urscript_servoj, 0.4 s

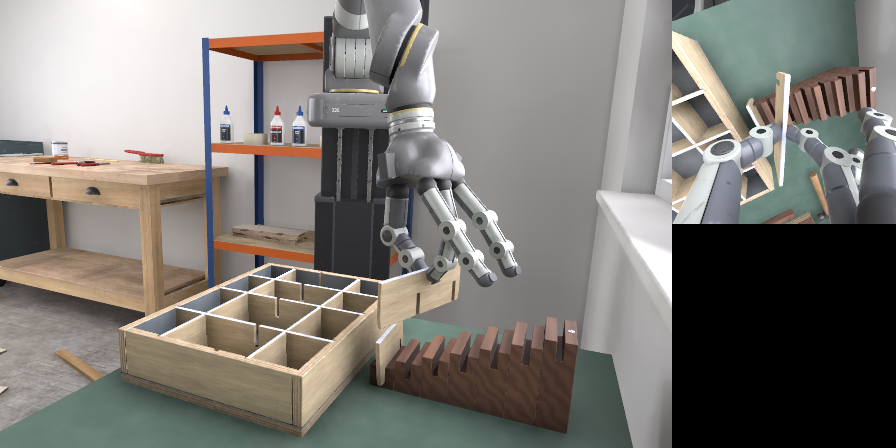R joints -5 55 8 88 -5 33 -50, 696 154 156, 14 16 -98, 65 73 21, 0, tips 0 -14 175, 30 101 174, 0 9 178, -30 103 173. Torso joints 914. Camera 1328 99 332, -98 -11 -19, -11 99 3
servoj([-0.0833, 0.9523, 0.1397, 1.5382, -0.0950, 0.5726, -0.8808])
rq_move(255)
set_thumb([0.000, -0.014, 0.175])
set_index([0.030, 0.101, 0.174])
set_middle([0.000, 0.009, 0.178])
set_ring([-0.030, 0.103, 0.173])
set_torso([0.914])

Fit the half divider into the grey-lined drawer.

servoj([-0.2720, 0.8574, -0.1295, 1.7462, 0.1653, 0.4014, -0.2794])
set_thumb([0.000, 0.014, 0.160])
set_index([0.030, 0.094, 0.177])
set_middle([0.000, -0.029, 0.153])
set_ring([-0.030, 0.109, 0.169])
